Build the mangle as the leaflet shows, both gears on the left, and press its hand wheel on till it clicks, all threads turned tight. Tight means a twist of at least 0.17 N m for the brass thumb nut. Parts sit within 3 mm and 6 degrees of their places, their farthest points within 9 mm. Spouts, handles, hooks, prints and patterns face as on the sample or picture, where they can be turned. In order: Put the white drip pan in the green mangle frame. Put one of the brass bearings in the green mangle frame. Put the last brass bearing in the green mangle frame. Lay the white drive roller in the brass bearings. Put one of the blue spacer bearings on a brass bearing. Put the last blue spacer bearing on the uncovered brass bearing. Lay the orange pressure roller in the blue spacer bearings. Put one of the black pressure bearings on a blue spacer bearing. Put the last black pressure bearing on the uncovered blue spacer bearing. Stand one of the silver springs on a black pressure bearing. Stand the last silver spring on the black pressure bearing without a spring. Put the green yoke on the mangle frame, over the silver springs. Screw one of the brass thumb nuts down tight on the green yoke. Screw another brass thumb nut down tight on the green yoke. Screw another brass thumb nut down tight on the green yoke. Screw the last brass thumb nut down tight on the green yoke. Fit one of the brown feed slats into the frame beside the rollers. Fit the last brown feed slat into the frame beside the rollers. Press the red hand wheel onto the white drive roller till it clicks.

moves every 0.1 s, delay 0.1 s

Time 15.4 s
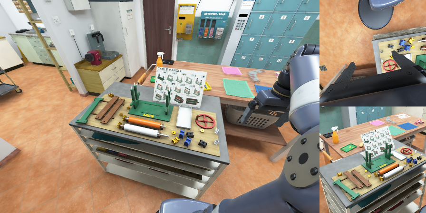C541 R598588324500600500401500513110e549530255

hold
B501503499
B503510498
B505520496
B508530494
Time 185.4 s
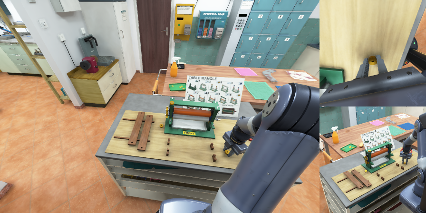C541 R598661337499600500527500404024e569538290

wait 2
R500490500500500500490
R500479500
R500472499
R500468499
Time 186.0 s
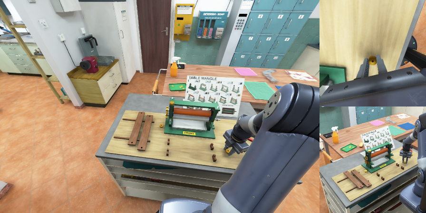C541 R598657337499600500527500404024e567537288

R500467499
R500468499
R500467500
R500467501500499500500
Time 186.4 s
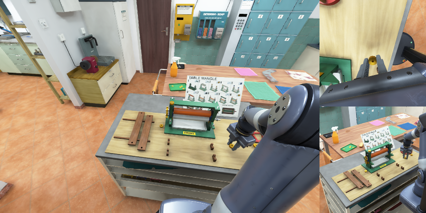C541 R598643336500600500527500404024e562533280

R498468506500496500500
R495469513500493500500
R490468525500486500500
R486468535500481500500
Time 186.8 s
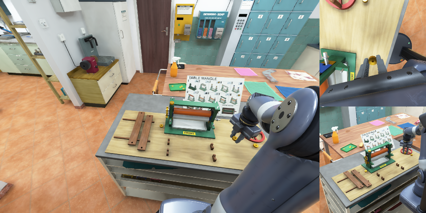C541 R597629339500600500532500405024e558531275

R485468539500479500500
R485468539500478500500
R485468539500478500500
R485469539501478500500
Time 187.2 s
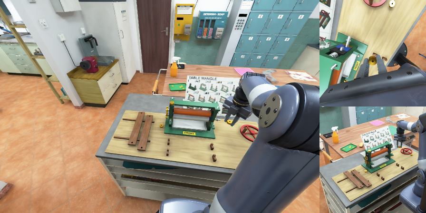C541 R591615355500600500559500419024e557532281

R485471538501478501500
R486475535500480501500
R491492524500487500500
R495507512501493500500
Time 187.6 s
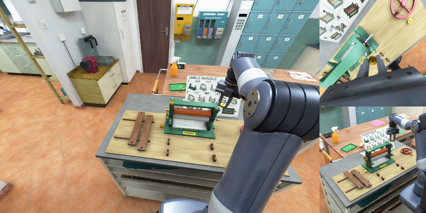C541 R585602372500600500582500443024e558537292

R499508504
hold
R500500499500500500500
hold
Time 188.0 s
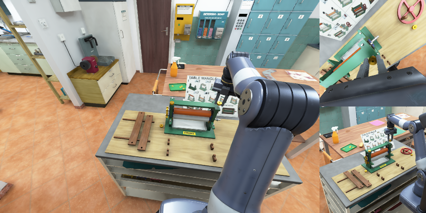C541 R583604375500600500585500448024e558538295

hold
hold
hold
R501499498
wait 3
R500502499
R500506500
